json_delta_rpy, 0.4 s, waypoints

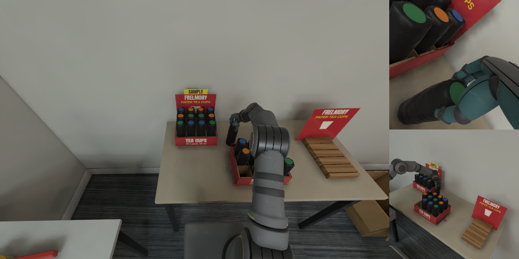R 660 -81 911, 0 0 -100, 97 25 0, 37, tips 13 14 104, 18 63 105, 3 64 105. Base. Camera 21 157 1541, 70 -1 -71, -2 -100 0

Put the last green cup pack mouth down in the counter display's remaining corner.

{"arm": {"position": {"x": -19.4, "y": 6.3, "z": 146.6}, "rotation": {"roll": 0.0, "pitch": -0.2, "yaw": 2.1}, "grip": 0.28, "thumb": {"thumb_x": 0.8, "thumb_y": 11.3, "thumb_z": -1.9}, "index": {"index_x": -0.3, "index_y": -8.0, "index_z": -1.1}, "middle": {"middle_x": 0.1, "middle_y": -4.0, "middle_z": -0.9}}, "base": {"forward": 0.0, "left": -0.1, "turn_left": 0.0}}
